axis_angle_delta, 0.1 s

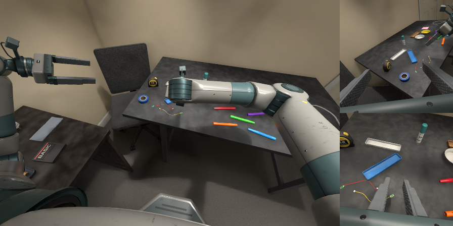R 617 30 117, 68 -4 -73, -8 -100 -1, 32. L 554 447 264, 61 -70 -37, -77 -63 -9, 128. Camera 131 16 560, 64 12 -76, 18 -98 0

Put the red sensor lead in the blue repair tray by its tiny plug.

right position: 0.7 4.7 -4.1; rotation: -0.30 0.65 -0.70 1.0
left position: 0.0 0.0 0.0; rotation: 0.02 -0.95 -0.30 0.1
